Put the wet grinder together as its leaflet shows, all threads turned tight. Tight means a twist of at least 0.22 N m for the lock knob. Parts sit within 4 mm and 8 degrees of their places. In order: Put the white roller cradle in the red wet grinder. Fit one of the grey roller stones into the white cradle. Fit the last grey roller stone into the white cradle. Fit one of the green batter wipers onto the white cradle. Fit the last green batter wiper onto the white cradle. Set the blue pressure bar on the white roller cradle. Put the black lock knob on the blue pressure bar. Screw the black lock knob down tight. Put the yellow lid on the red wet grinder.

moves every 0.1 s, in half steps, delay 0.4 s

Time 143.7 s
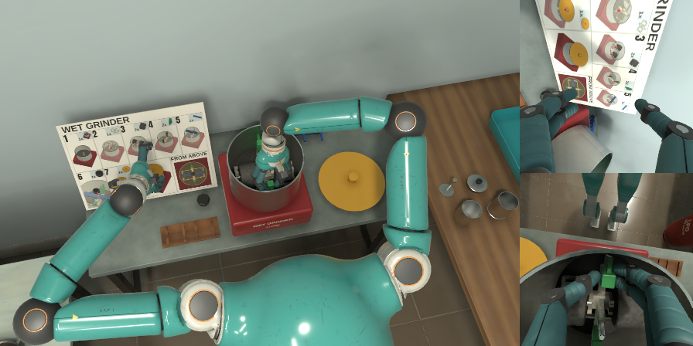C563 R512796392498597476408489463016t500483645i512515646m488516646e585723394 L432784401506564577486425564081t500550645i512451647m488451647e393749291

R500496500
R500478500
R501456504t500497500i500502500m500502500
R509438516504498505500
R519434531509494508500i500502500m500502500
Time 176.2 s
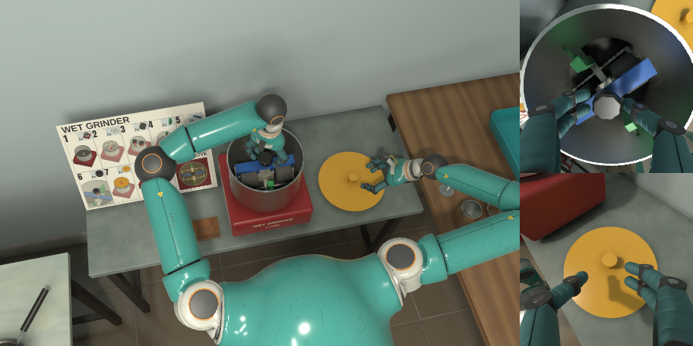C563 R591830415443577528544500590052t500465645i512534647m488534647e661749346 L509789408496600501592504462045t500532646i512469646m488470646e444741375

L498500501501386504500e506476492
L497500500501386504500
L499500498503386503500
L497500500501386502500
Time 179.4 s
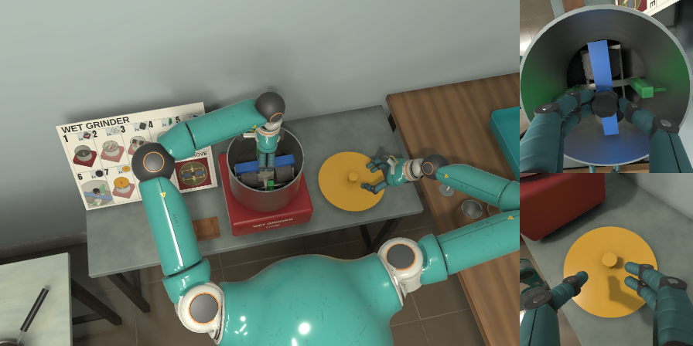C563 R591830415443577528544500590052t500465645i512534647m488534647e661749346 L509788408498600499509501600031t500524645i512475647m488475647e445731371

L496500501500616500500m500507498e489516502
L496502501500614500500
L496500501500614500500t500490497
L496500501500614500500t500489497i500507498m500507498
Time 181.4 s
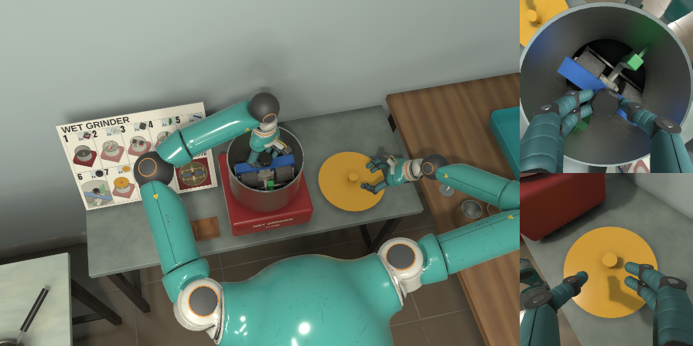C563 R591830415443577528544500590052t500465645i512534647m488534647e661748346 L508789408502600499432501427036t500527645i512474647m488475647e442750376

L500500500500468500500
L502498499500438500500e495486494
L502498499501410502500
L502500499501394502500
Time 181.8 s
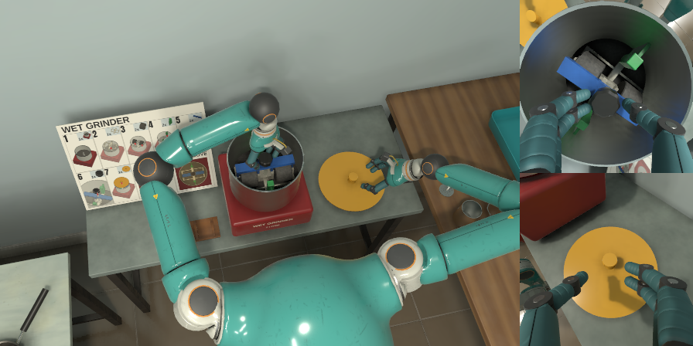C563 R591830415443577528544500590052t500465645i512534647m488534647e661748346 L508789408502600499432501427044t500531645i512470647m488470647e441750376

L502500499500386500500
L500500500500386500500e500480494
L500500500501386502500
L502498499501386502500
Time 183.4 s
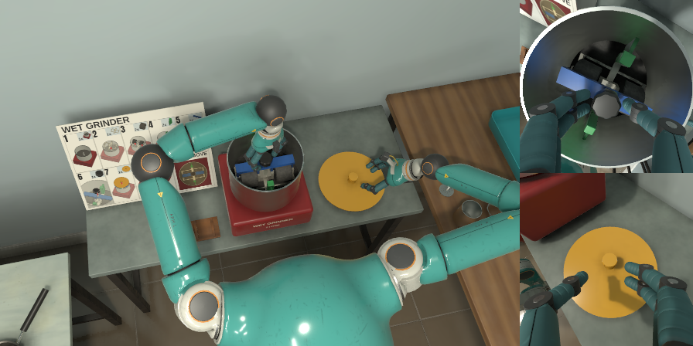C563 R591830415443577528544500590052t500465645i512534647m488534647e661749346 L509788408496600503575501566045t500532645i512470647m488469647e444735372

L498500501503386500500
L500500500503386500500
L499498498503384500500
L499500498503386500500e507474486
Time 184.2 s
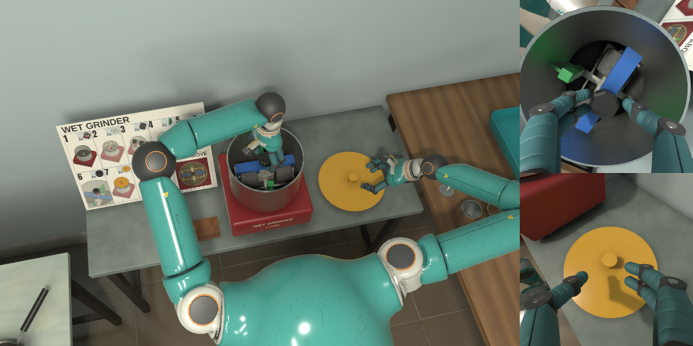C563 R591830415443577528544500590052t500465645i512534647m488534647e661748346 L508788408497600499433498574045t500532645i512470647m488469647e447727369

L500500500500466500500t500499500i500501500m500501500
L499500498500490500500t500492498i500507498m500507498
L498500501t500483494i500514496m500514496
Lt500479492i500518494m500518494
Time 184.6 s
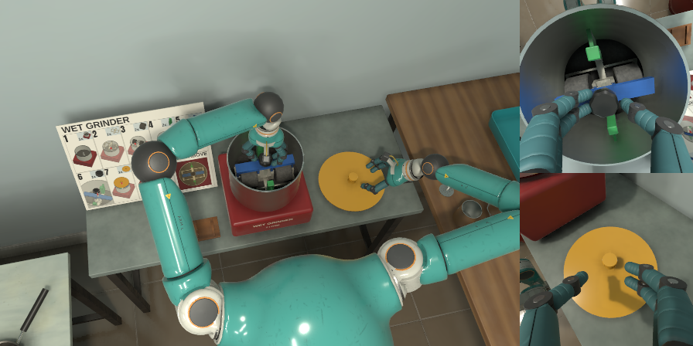C563 R591830415443577528544500590052t500465645i512534647m488534647e661749346 L508788408498600499400498506039t500528645i512473647m488472647e448722366

L498498501500508500500t500484494i500516495m500515495
L498498501500534500500t500483494i500517495m500516495
L498498501500564500500m500515496
L498498501500590500500t500484495i500516496e492514507
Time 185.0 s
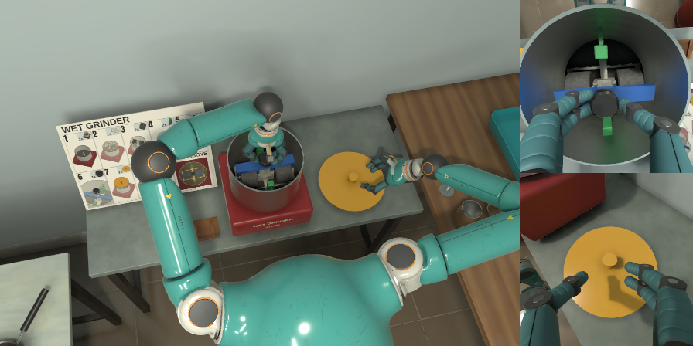C563 R591830415443577528544500590052t500465645i512534647m488534647e661749346 L508788408499600499400499490032t500524644i512474646m488475646e448721366

L498498501500606500500
L498498501500614500500t500485495i500515496m500514496
L498500501500616500500t500486495i500514496m500513496
L497500500500616500500t500488496i500513497m500512497
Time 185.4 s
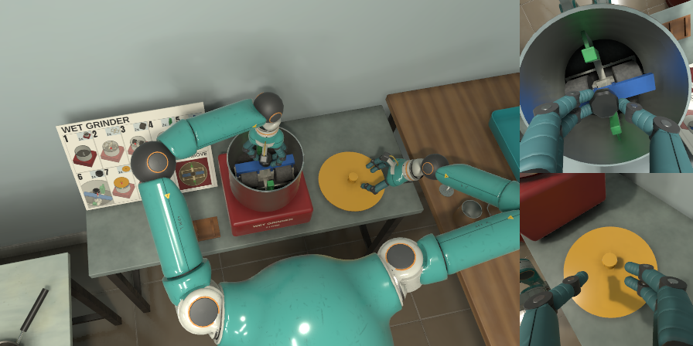C563 R591830415443577528544500590052t500465645i512534647m488534647e661749346 L508788408498600499403499522031t500523644i512475646m488475646e447723367

L497498500500616500500i500512497e488518505
L496500501500614500500t500489497m500511497
L496500501500614500500i500511497
L496500501499616498500t500489497m500510497
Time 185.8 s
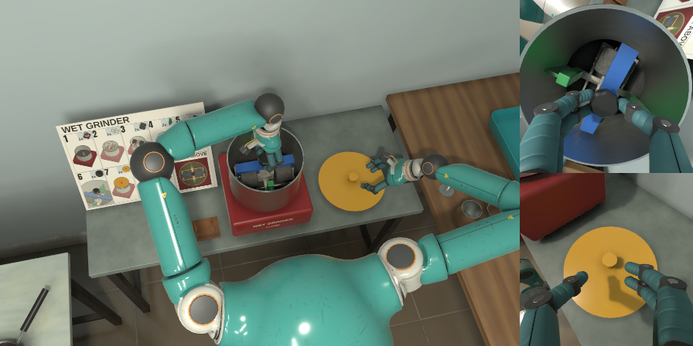C563 R591830415443577528544500590052t500465645i512534647m488534647e661749346 L508788408498600501451498587031t500523645i512475647m488475646e445727369

L496500501499616498500i500510497e490522506
L496500501500616500500t500490497m500509498
L496500501500616500500i500509498
L496500501500614500500t500490497i500508498m500508498
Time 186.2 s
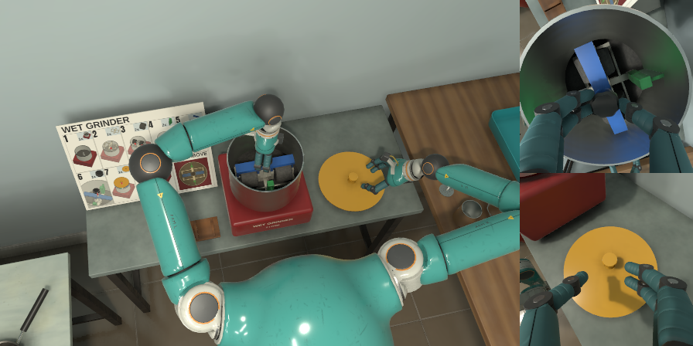C563 R591830415443577528544500590052t500465645i512534647m488534647e661749346 L509788408499600502532498595032t500524645i512475647m488476646e444732371

L496500501500614500500t500490497m500507498e497516505
L497500503500616500500t500490497i500507498
L497500503500616500500m500506498
L497500503500614500500
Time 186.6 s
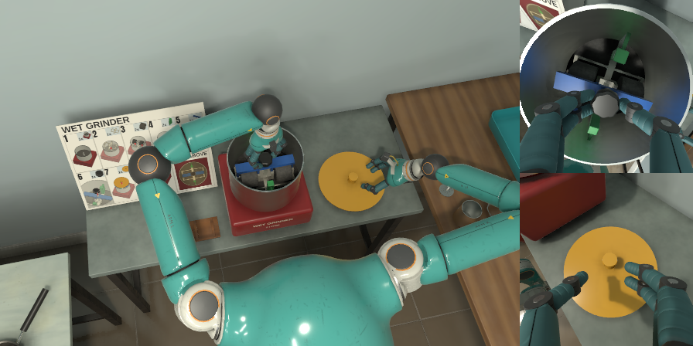C563 R591830415443577528544500590052t500465645i512534647m488534647e661749346 L509788408501600502588498548032t500525645i512476646m488476647e442737372

L497500503500614500500t500488496
L497500503500616500500t500487496i500507498m500507498e502516506
L496500501500616500500i500508498
L496500501500616500500
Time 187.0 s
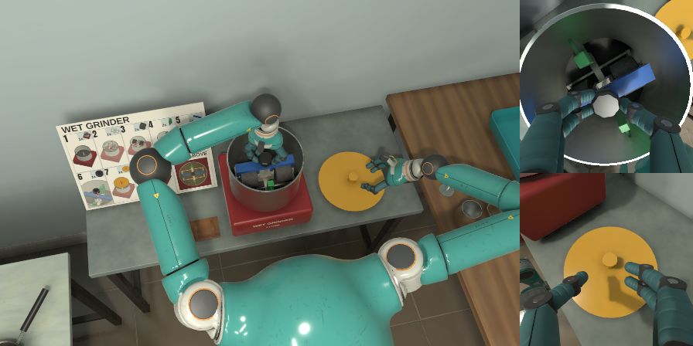C563 R591830415443577528544500590052t500465645i512534647m488534647e661748346 L509788408502600500590498456032t500526645i512477646m488477646e441741374

L497500503499616498500e504510505
L497500503499616498500
L496500501500610500500t500491498i500505499m500505499
L496500501500592500500t500498500i500501500m500501500
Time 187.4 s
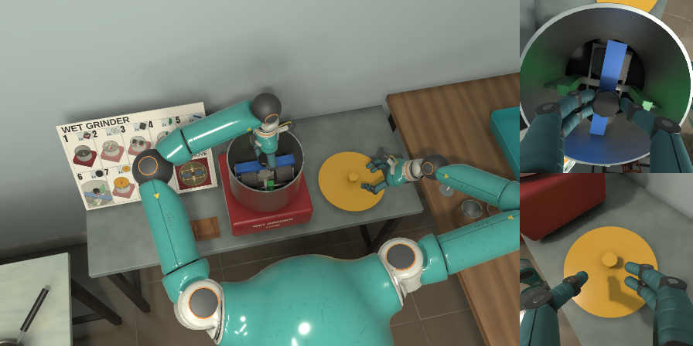C563 R591830415443577528544500590052t500465645i512534647m488534647e661749346 L509789408501600499527499404032t500526645i512477646m488477646e442745375

L496500501500568500500t500501500i500499500m500499500
L497500503500536500500t500503500i500498500m500498500
L500500500t500504500i500498500m500496500
L502500499500502500500t500505500i500496500m500494500
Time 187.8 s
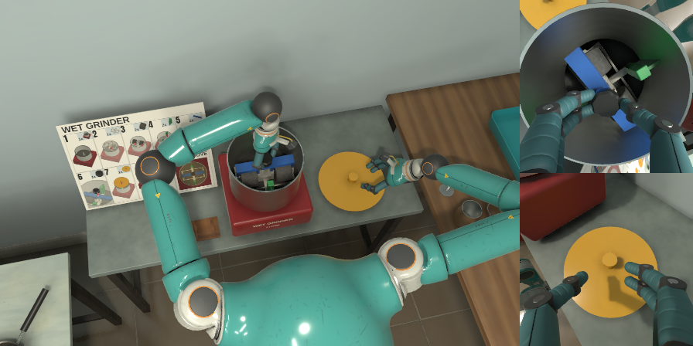C563 R591830415443577528544500590052t500465645i512534647m488534647e661748346 L508789408500600498448498414032t500525645i512476647m488476647e443748376

Li500495499
Li500497500
L500500500500492500500
L499500498500466500500m500499500
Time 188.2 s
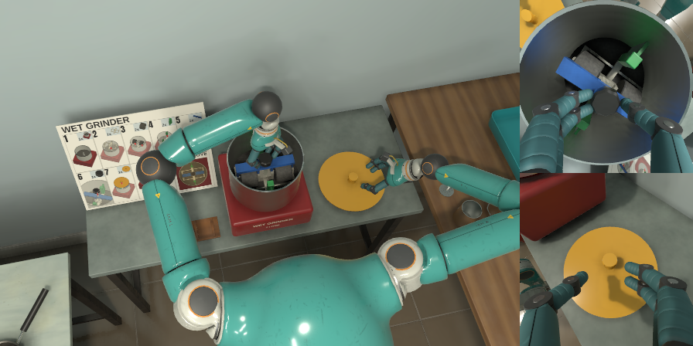C563 R591830415443577528544500590052t500465645i512534647m488534647e661748346 L508788408500600498430498429037t500528645i512473647m488474647e443749377

L499500498501436502500
L499500498501410502500
L502500499500394500500e493482492
L500500497500386500500
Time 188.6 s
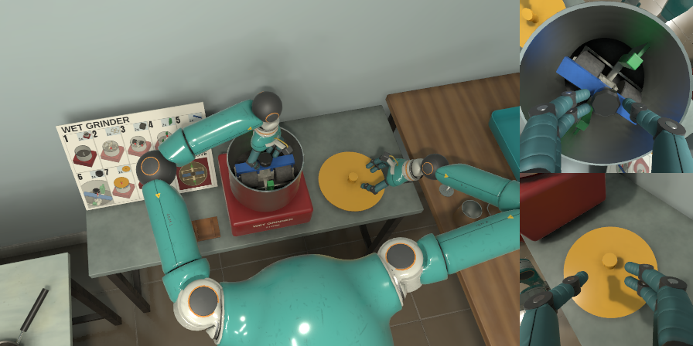C563 R591830415443577528544500590052t500465645i512534647m488534647e661748346 L508789408500600498434498425045t500532645i512469647m488470647e443749377

L500500497500386500500
L502500499502386499500
L502500499502384499500
L502500499500384500500e498476491
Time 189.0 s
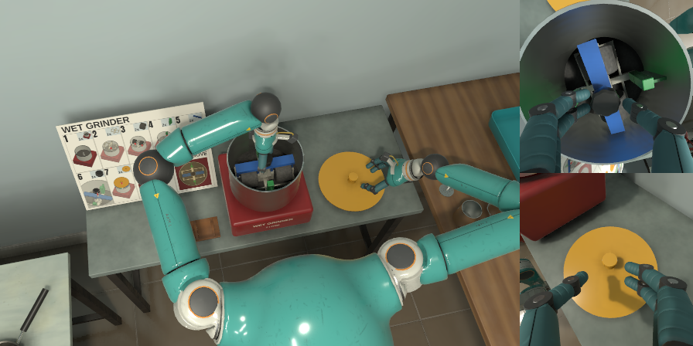C563 R591830415443577528544500590052t500465645i512534647m488534647e661748346 L508789407501600499496499400045t500532645i512469647m488469647e442747376

L502500499500384500500
L500498500500384500500
L500500500500386500500
L501500502500386500500
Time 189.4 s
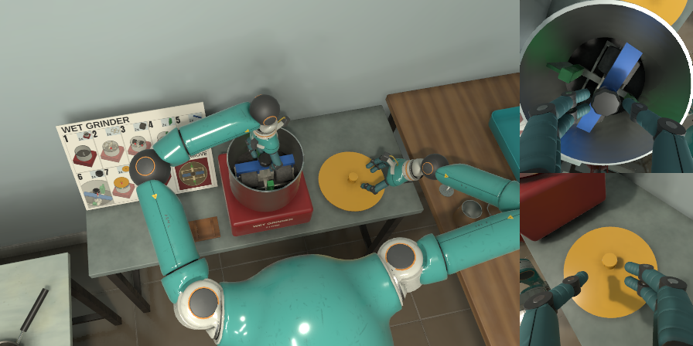C563 R591830415443577528544500590052t500465645i512534647m488534647e661749346 L508789407502600501572499430045t500532645i512469647m488469647e441744374

L503500500500386500500e508476493
L501500502500386500500
L501500502500384500500
L501500502502384499500
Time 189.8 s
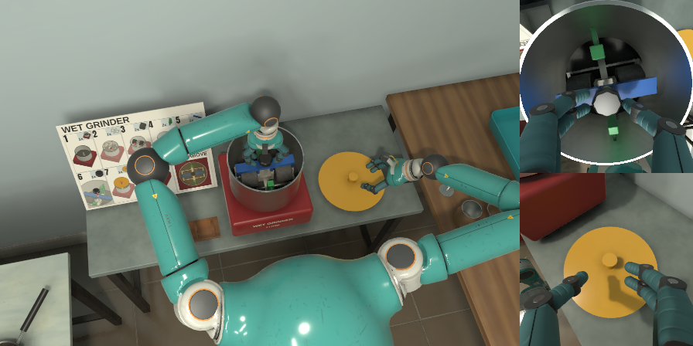C563 R591830415443577528544500590052t500465645i512534647m488534647e661748346 L508788407502600502600498498045t500532645i512469647m488469647e441739373

L500500500502384499500e508474491
L498498501500384500500
L500500503500386500500
L501500502500386500500
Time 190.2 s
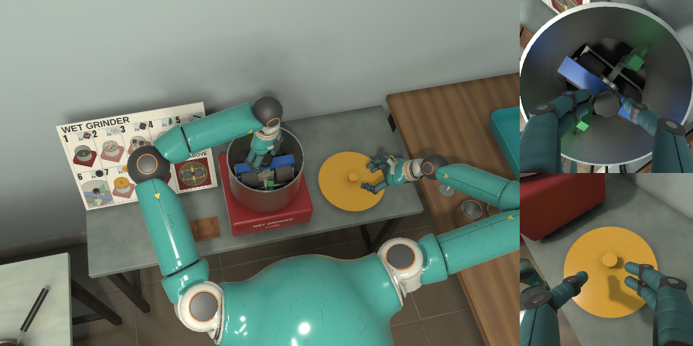C563 R591830415443577528544500590052t500465645i512534647m488534647e661749346 L509789407500600503560497580045t500532645i512469647m488469647e442735372

L498500501502386499500e509474489
L497500500502384499500
L497500500500386497500
L498500501500386497500
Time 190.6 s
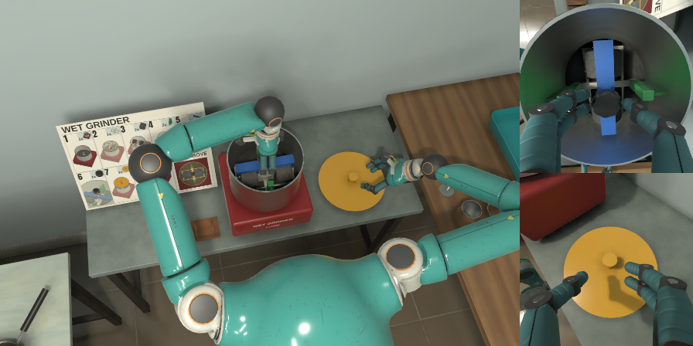C563 R591830415443577528544500590052t500465645i512534647m488534647e661749346 L509789408498600503480497598045t500532645i512469647m488469647e444730370

L498500501500390497500t500495500i500506500m500505500
L499500498500408500500e509478489
L499500498500432500500t500495500i500506500m500505500
L500498500500464500500t500499500i500502500m500501500
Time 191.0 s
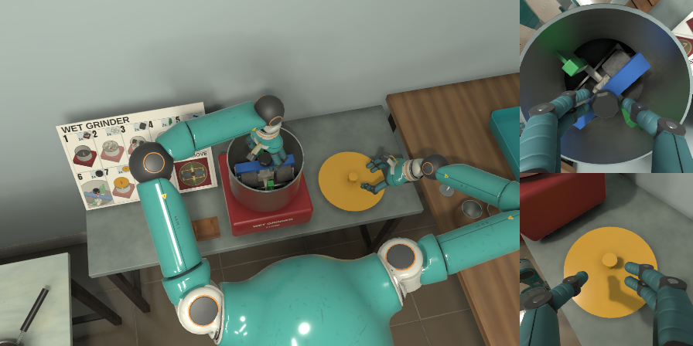C563 R591830415443577528544500590052t500465645i512534647m488534647e661749346 L508789408498600502413498550045t500532645i512469647m488469647e446725368

L498500501t500492498i500507498m500506498
Lt500484495i500513496m500513497
L498500501500500500500t500481493i500516495m500516495
L498500501500508500500t500484494i500515495m500514496
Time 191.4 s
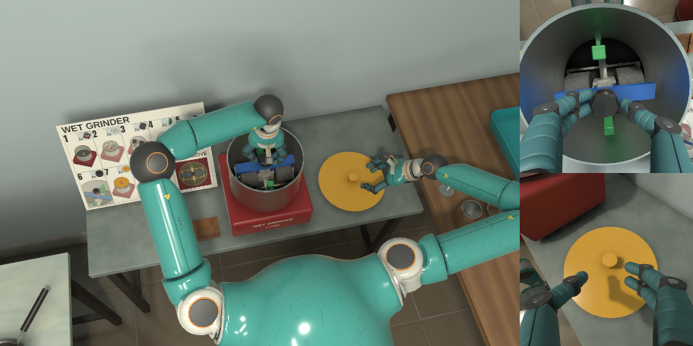C563 R591830415443577528544500590052t500465645i512534647m488534647e661749346 L508789407499600501400499492036t500527645i512474647m488473647e447721366

L498500501500534500500t500484494i500516495m500515496
L498500501500564500500t500485495i500515496
L498500501500590500500m500514496
L498500501500608500500i500514496
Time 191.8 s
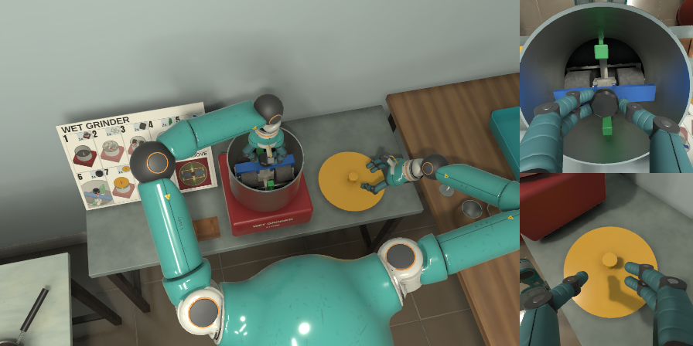C563 R591830415443577528544500590052t500465645i512534647m488534647e661749346 L508789408499600501401499490032t500524645i512475647m488475646e447721366

L498500501499614498500t500486495e488520508
L500500500499614498500t500486496m500513497
L500500500500614500500t500487496i500513496
L499500498500616500500
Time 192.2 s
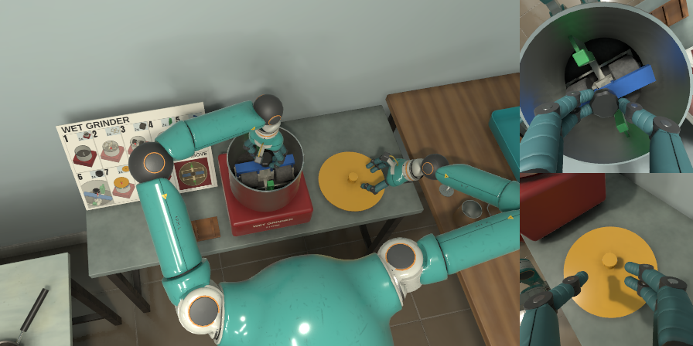C563 R591830415443577528544500590052t500465645i512534647m488534647e661749346 L508789408499600501409499541031t500524645i512475647m488475646e446724367

L499500498500616500500i500512497m500512497
L497500500500616500500t500487496m500511497
L497500500500616500500t500488496i500511497e497520508
L499500498499616498500m500510497
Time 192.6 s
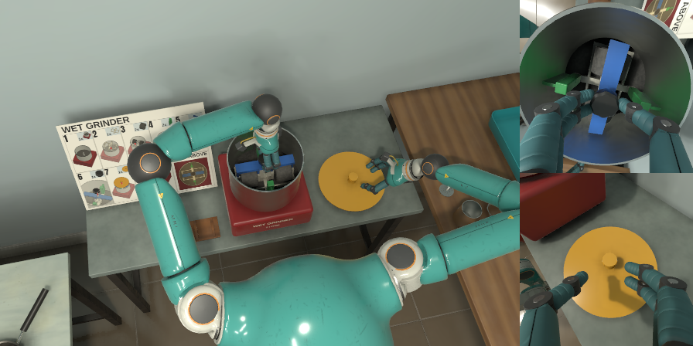C563 R591830415443577528544500590052t500465645i512534647m488534647e661748346 L508789408500600501460499592032t500524645i512476647m488475646e444729369

L497500500499614498500i500510497
L497500500500616500500
L497500500500614500500e501516507
L497500500500614500500
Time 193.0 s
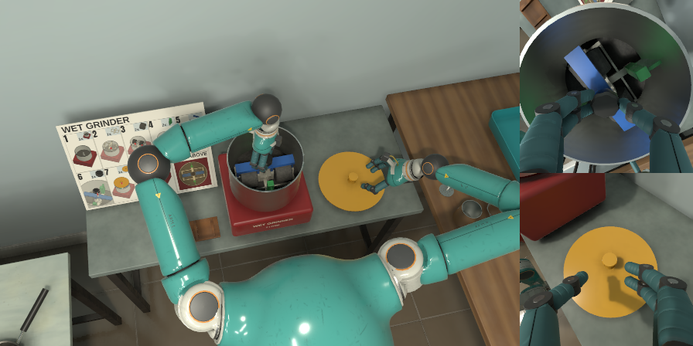C563 R591830415443577528544500590052t500465645i512534647m488534647e661749346 L509789408501600501553498585032t500525645i512476647m488475646e442734371

L497500500500616500500t500486495
L497500500500616500500
L497500500500616500500t500485495i500510497m500510497e501512504
L497500500500614500500t500484495
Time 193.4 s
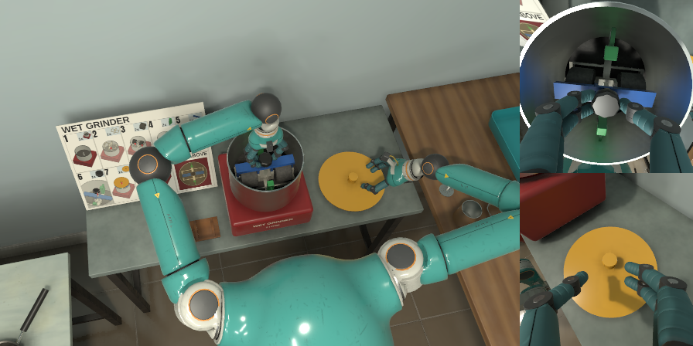C563 R591830415443577528544500590052t500465645i512534647m488534647e661748346 L509789408502600499599498517032t500525645i512477646m488476646e442739373

L497500500500616500500t500483495i500511497
L497500500500614500500
L497500500500614500500t500484495
L497500500500616500500
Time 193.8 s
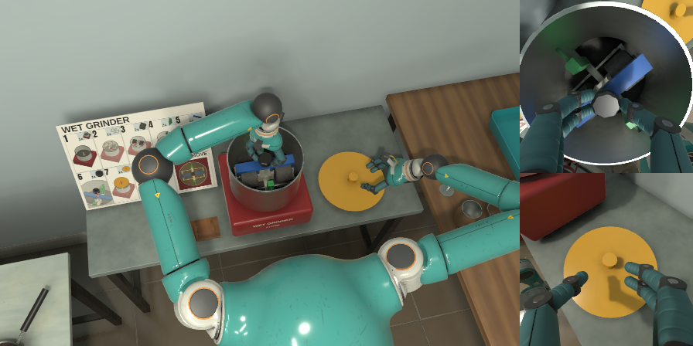C563 R591830415443577528544500590052t500465645i512534647m488534647e661748346 L509789408501600499577499437032t500526645i512477646m488476646e442743375

L497500500500616500500e500490497
L497500500500610500500t500490497i500507498m500507498
L497500500500594500500t500498500i500502500m500502500
L497500500500568500500t500501500i500499500m500499500e500500500
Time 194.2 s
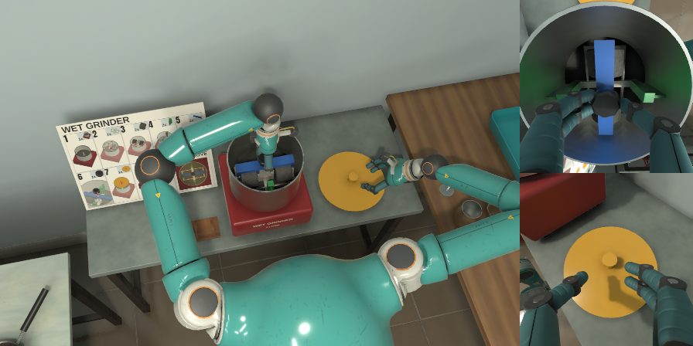C563 R591830415443577528544500590052t500465645i512534647m488534647e661748346 L509789407499600499504499400032t500525645i512477646m488476646e443747376

L498500501500536500500t500503500i500498500m500498500
Lt500504500i500497500m500497500
Lt500505500i500495500m500496500
Lm500496500
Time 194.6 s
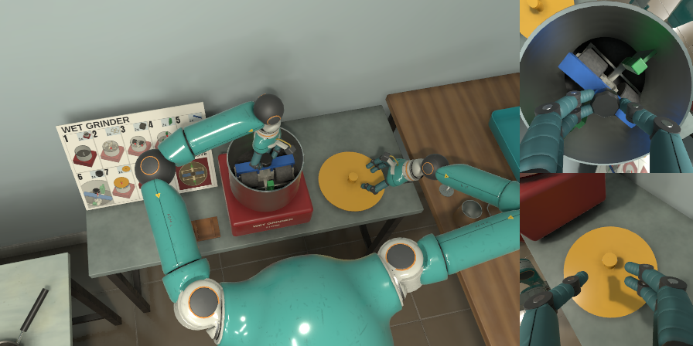C563 R591830415443577528544500590052t500465645i512534647m488534647e661749346 L508789407499600500441499420033t500525645i512476647m488475646e443747376

hold
L500500500500488500500
L500500500500462500500
L500500500500430500500
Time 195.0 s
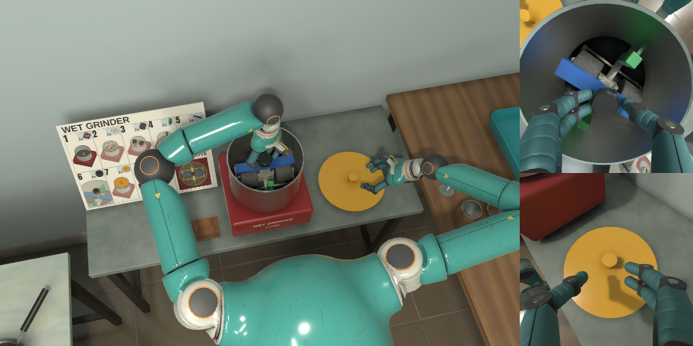C563 R591830415443577528544500590052t500465645i512534647m488534647e661749346 L508789408499600500429499430042t500530645i512471647m488472646e443746376

L502500499500406500500
L502500499500392500500
L500500500500386500500e500480494
L500500500500384500500
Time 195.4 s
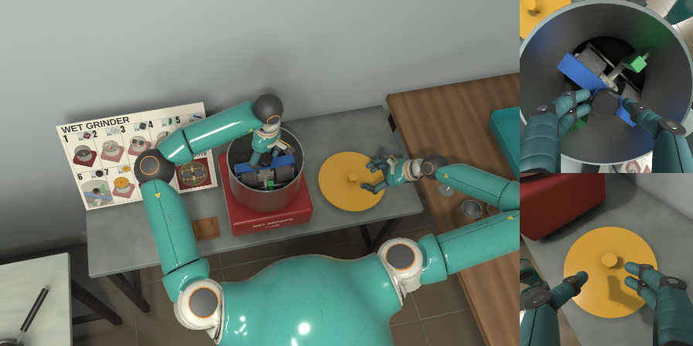C563 R591830415443577528544500590052t500465645i512534647m488534647e661749346 L508789408499600500443499418045t500532645i512469647m488470646e443746376

L501498502500384500500
L500500500500386500500
L501500502500384500500e498480491
L501500502500386500500
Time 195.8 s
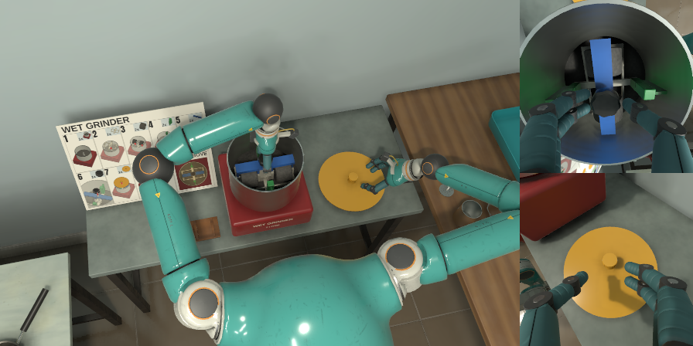C563 R591830415443577528543500590052t500465645i512534647m488534647e661749346 L508789408499600499519499402045t500532645i512469647m488469646e443743375

L500500500498386501500
L498500501498384501500
L498500501500384500500e499476490
L498500501500386500500
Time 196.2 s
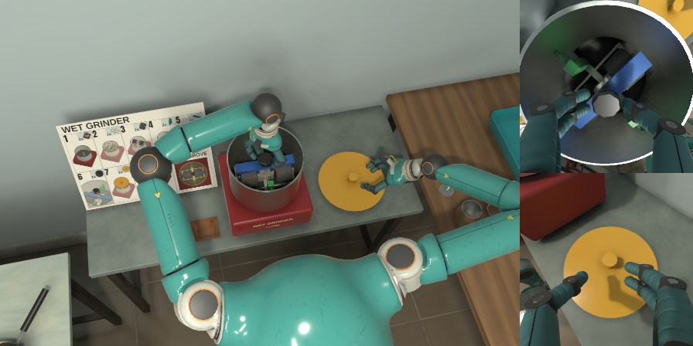C563 R591830415443577528544500590052t500465645i512534647m488534647e661749346 L509789408501600499581499441045t500532645i512469647m488469646e442740373

L500500500500384500500
L500500500498386501500e504476489
L500500500498386501500
L500500500500386500500
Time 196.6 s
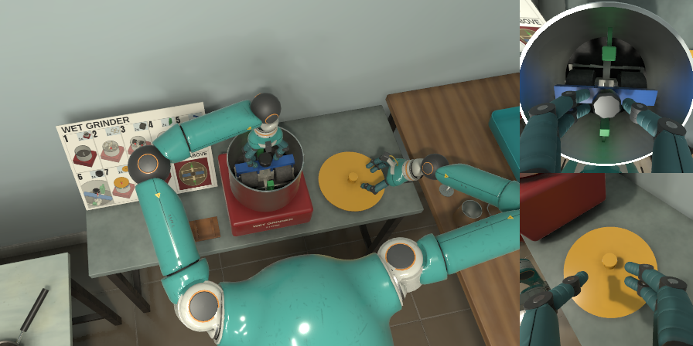C563 R591830415443577528544500590052t500465645i512534647m488534647e661749346 L508789408502600499598498521045t500532645i512469647m488469646e442736372

L497500500500384500500
L497500500498384501500e508472488
L500498500498384501500
L502498499498386501500
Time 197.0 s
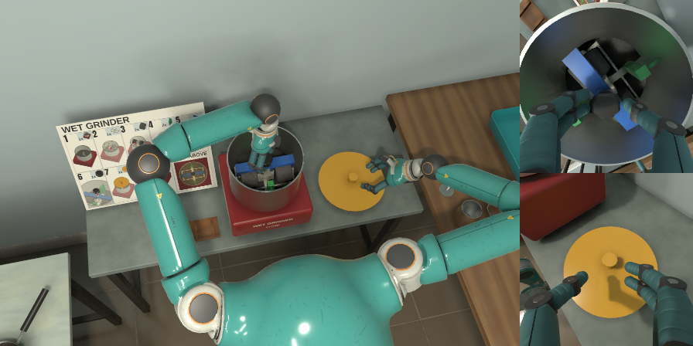C563 R591830415443577528544500590052t500465645i512534647m488534647e661749346 L508789408502600501539499592045t500532645i512469647m488469646e443731370

L500502500498386501500
L499500498500384500500e514470485
L499500498500384500500
L499498498498394501500t500496500i500506499m500505500
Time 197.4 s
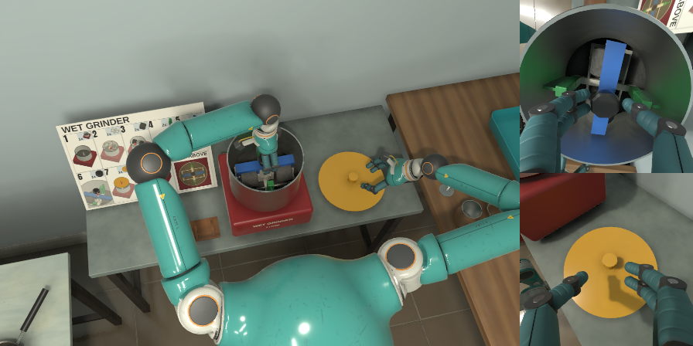C563 R591830415443577528544500590052t500465645i512534647m488534647e661748346 L508789408501600501456499590045t500532645i512469647m488469646e444725367

L500500500498412501500
L500500500500438500500t500495500m500505500
L500500500500470500500t500496500i500504500m500505500
Li500502500m500502500
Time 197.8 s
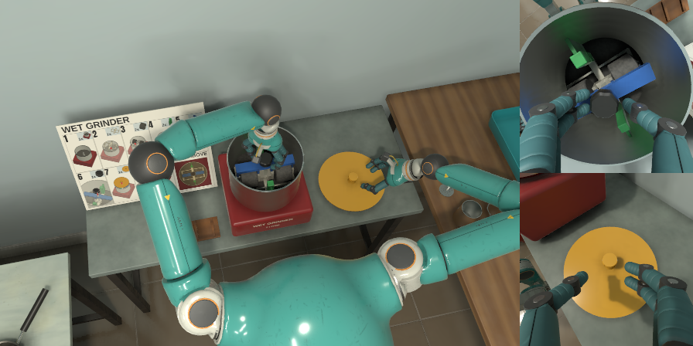C563 R591830415443577528544500590052t500465645i512534647m488534647e661748346 L508789408500600501404500527045t500531645i512469647m488470646e447719365

Lt500490497i500508498m500509498
Lt500482493i500515495m500515495
L498500501500514500500m500515495
L498500501500540500500t500483494i500516496m500516495
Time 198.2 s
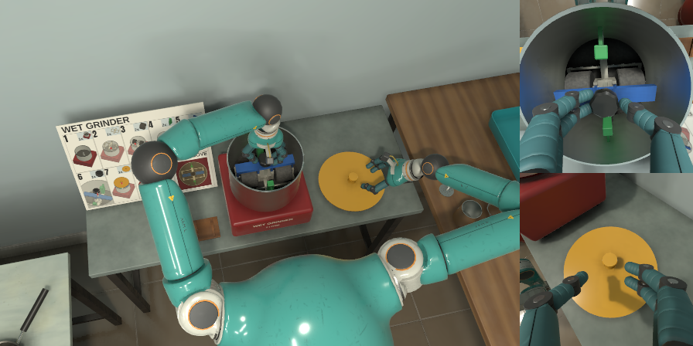C563 R591830415443577528544500590052t500465645i512534647m488534647e661748346 L508789407500600501400500491036t500526645i512474646m488474647e449717363

L498500501500568500500e491512505
L497500503500594500500t500486495i500514496m500514496
L497500503499610498500i500514496
L497500503499614498500t500485495
